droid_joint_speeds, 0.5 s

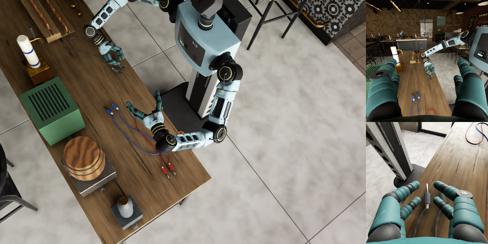R joints 31 67 -54 82 121 -86 -26, 355 -294 55, -34 70 -62, 90 44 0, 26, tips 19 -21 131, 19 21 131, -19 21 131, -19 -21 131. L joints 42 35 -11 90 -52 90 -147, 472 141 406, -15 -99 -7, -99 15 -2, 112, tips 19 66 131, 19 -66 131, -19 -66 131, -19 66 131. Torso joints 690. Base. Camera 827 673 1683, -31 -26 -91, -81 58 12

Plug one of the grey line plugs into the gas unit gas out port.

[-0.02, -0.05, -0.01, -0.06, -0.03, 0.02, -0.04, 0.77, 0.000, 0.000, 0.000, 0.000, 0.000, 0.000, 0.000, 0.000, 0.000, 0.000, 0.000, 0.000, 0.00, 0.00, 0.00, 0.00, 0.00, 0.00, 0.00, 0.00, 0.000, 0.000, 0.000, 0.000, 0.000, 0.000, 0.000, 0.000, 0.000, 0.000, 0.000, 0.000, 0.000, 0.000, 0.000, 0.000]
